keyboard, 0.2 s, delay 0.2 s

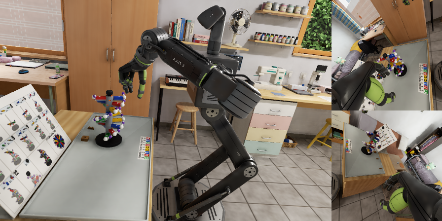R -108 239 1385, 0 100 0, -67 0 -74, 32, tips 15 23 124, 24 70 126, 6 70 125, -10 40 66, -21 39 60. L -91 235 736, -1 100 0, 69 1 -73, 50, tips 15 -14 124, 24 -79 125, 7 -80 125, -10 -40 66, -21 -39 60. Base. Camera 547, 4 37 93, 99 -11 0

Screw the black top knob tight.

L> a1
